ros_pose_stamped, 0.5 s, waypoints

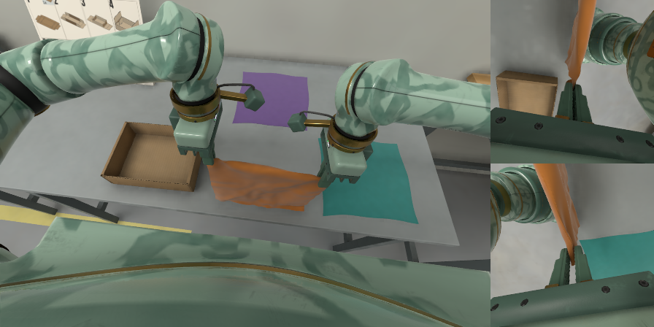R 305 -136 989, -17 -1 -99, 98 1 -17, 10. L 304 103 1034, -15 -1 -99, -99 0 15, 3. Base. Head 7 63. Camera 113 8 1399, 45 5 -89, 12 -99 0
right_pose: {position: {x: 0.3052, y: -0.1362, z: 0.9888}, orientation: {x: -0.700, y: -0.709, z: 0.064, w: 0.058}}
right_gripper: {position: 0.0100}
left_pose: {position: {x: 0.3039, y: 0.1030, z: 1.0343}, orientation: {x: 0.704, y: -0.707, z: -0.051, w: 0.055}}
left_gripper: {position: 0.0025}
base: {forward: 0.0000, left: 0.0000, turn_left: 0.000}
head: {pan: 0.120, tilt: 1.099}

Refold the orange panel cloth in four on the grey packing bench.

right_pose: {position: {x: 0.4281, y: -0.1345, z: 0.9031}, orientation: {x: -0.699, y: -0.711, z: 0.057, w: 0.052}}
right_gripper: {position: 0.0051}
left_pose: {position: {x: 0.4580, y: 0.1039, z: 0.9286}, orientation: {x: 0.703, y: -0.708, z: -0.045, w: 0.047}}
left_gripper: {position: 0.0000}
base: {forward: 0.0000, left: -0.0002, turn_left: 0.000}
